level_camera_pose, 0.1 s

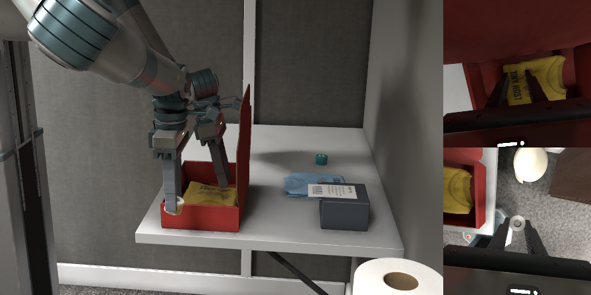R -103 506 1102, 0 100 0, -14 0 -99, 35. L 7 573 1382, 22 97 -5, -15 -1 -99, 40. Base. Camera 634, 0 33 94, 100 0 0
R474627525500600500486500401035 L502643595522597495485499401040 B500500500

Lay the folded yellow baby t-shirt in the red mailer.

R474627525500600500486500401033 L501638598523597494485497401040
